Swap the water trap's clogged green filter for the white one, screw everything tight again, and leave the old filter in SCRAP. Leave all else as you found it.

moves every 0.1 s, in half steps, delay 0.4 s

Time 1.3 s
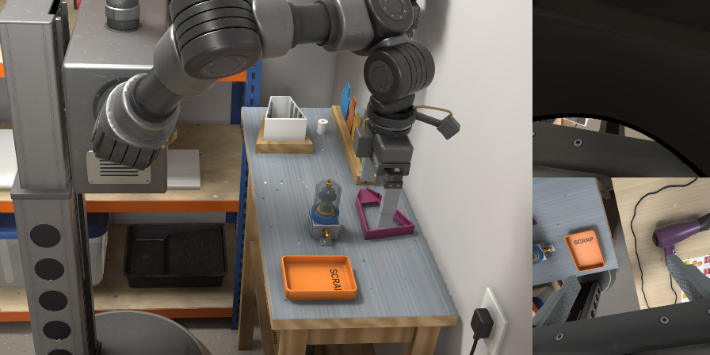C534 R551661483500600500510500401110e489590468 L577661620500600500510500401110e513605629

hold
B495500500
B482500500
B466500500
B453500500
B450500500
B453500500
B465500500
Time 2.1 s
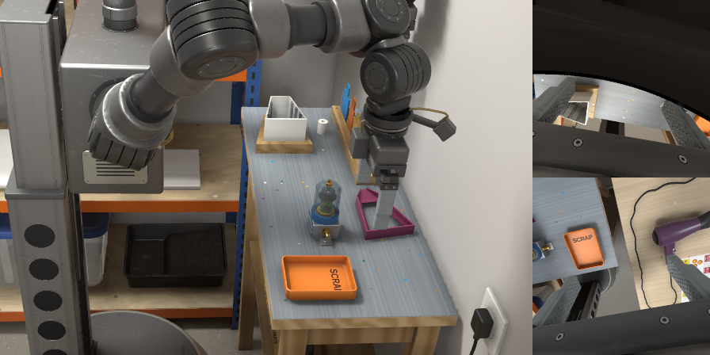C534 R546662482499600500510500401110e482590468 L572662619499600500510500401110e506605629

B481500500
B496500495
B501500484
B501500469
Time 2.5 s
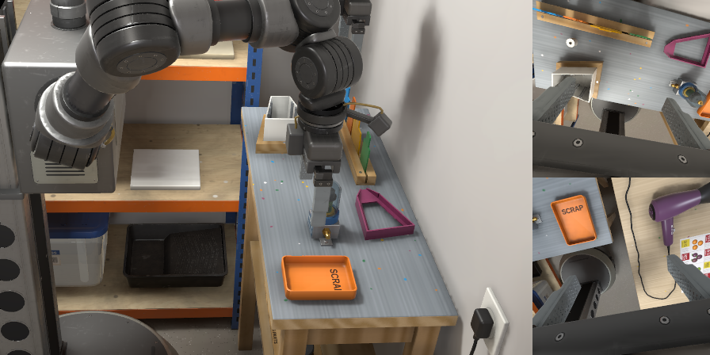C534 R523660480501600500510500401110e463590466 L549660617501600500510500401110e487605627

R494498495 L494496495 B500500454
R489498493 L491494491 B500500443
B500500434
L502502498 B500500429
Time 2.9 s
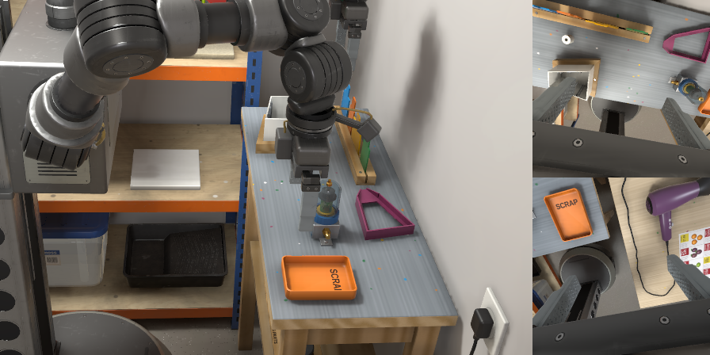C534 R520661475500600500506500400110e457590463 L552662611500600500506500400110e488605623

R502500500 B500500426
B500500426
B500500430
B500500437
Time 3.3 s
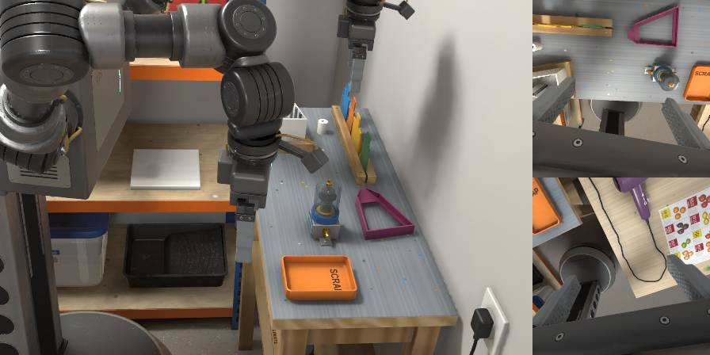C534 R497661454500600500487500401110e434590454 L554661581500600500487500401110e494605605

B500500446
R504498504 B500500458
L504500504 B500500472
R504498504 B500500487
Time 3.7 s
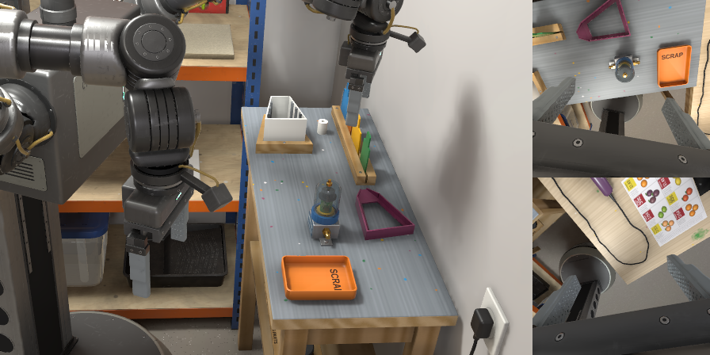C534 R468661436500600500467500406110e407590450 L550661549500600500467500406110e497605585

R504500502 L501500506
hold
L502500502
hold
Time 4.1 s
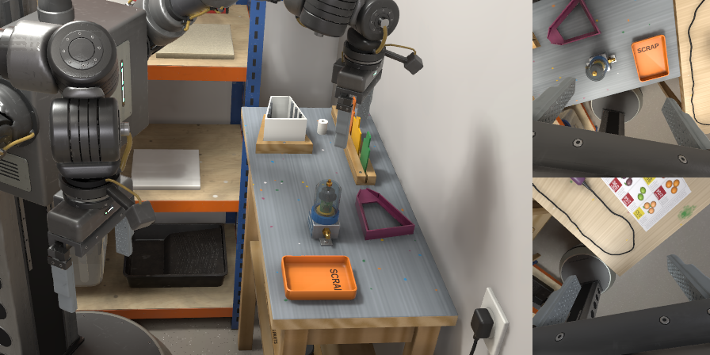C534 R455661431500600500458500409110e395590450 L547661535500600500458500409110e497605576

hold
hold
hold
hold
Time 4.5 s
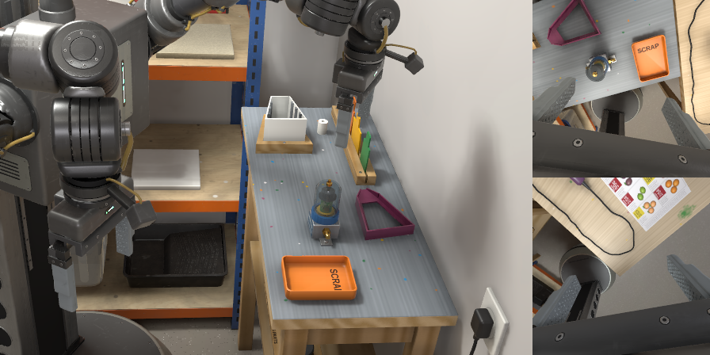C534 R456661431500600500459500409110e396590450 L548661536500600500459500409110e497605577

L499502510500546500465e506470539
L496506516500592500500e509450565
L494512523498610500500e511452571
L493522529498612500500e513466564
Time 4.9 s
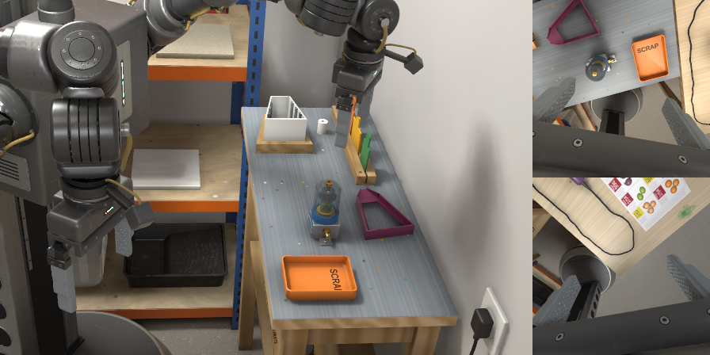C534 R456661431500600500459500409110e396590450 L547661536500600500459500409110e497605577

L495532532498612500500e524482559
L495540532500612500500e537500554
L493546531500612500500e541510551
L492550533500612500500e541514549
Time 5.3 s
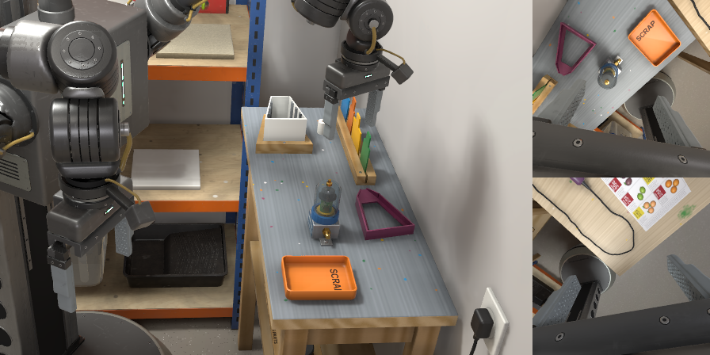C534 R456661431500600500459500409110e396590450 L546664541500600500408500460075e499596590

L495554532500612500500e536516542
L495554528500614500500e532516538
L494554523500614500500e531520531
L496552520500612500500e528520525
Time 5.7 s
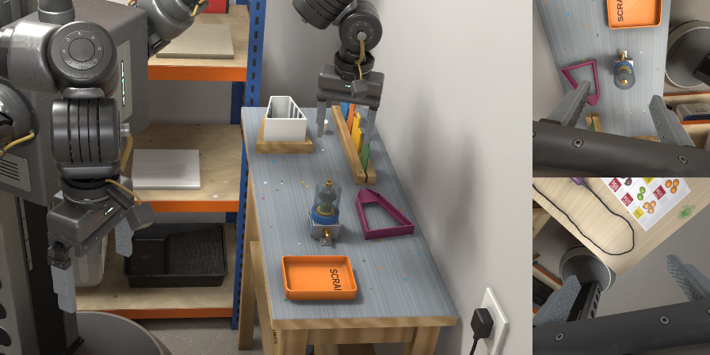C534 R456661431500600500459500409110e396590450 L545673547500600500408500539075e507597602

L496548516500612500500e524522519
L499542512500612500500e521520514
L499536508500612500500e513516507
L499530506500614500500e514516505
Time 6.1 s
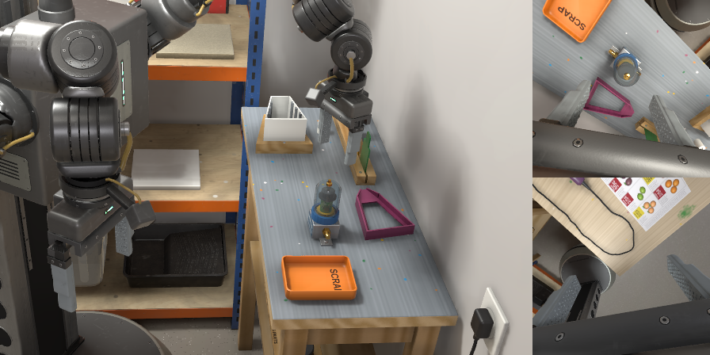C534 R456661431500600500459500409110e396590450 L544685552500600500466500594075e514601608

L498522502500614500500e510512503
L500514500498606500500e508510503
L500508500500568500500e504506502
L500502502500526500500
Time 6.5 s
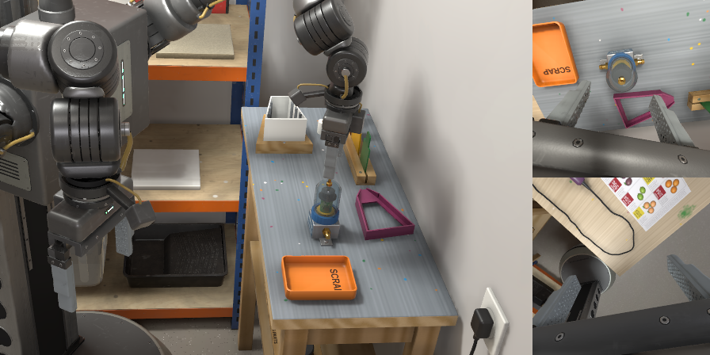C534 R456661431500600500459500409110e396590450 L543693554500600500545500589075e517605610

hold
hold
L498508500500540498500
L498520498500580498500e504508498
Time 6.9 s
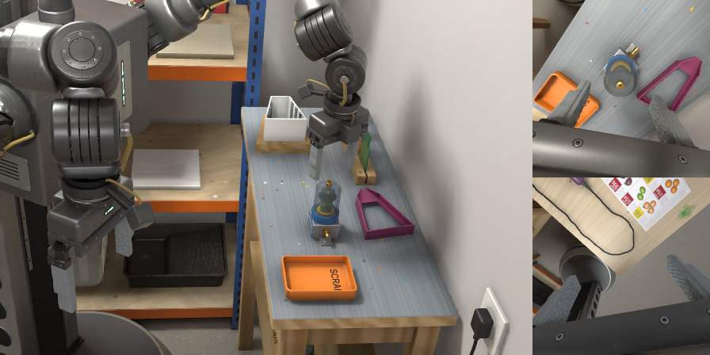C534 R456661431500600500459500409110e396590450 L543695554500600500583500556075e518607610

L500532500500596500500e512518499
L500542500500598502500e518528500
L502548500500600500500e520532498
L500548500500600500500e518530498
